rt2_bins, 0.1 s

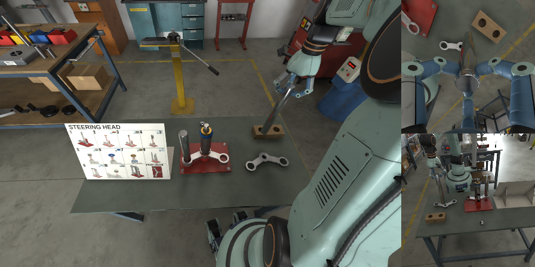R 406 -238 380, 0 0 -100, -15 -99 0, 28, tips 0 -23 132, 18 11 132, -19 11 132. Base. Camera 45 192 734, 57 -14 -81, -24 -97 0

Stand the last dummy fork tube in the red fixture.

0 123 145 130 129 127 130 231 128 128 128 128 128 128 128 128 128 128 128 128
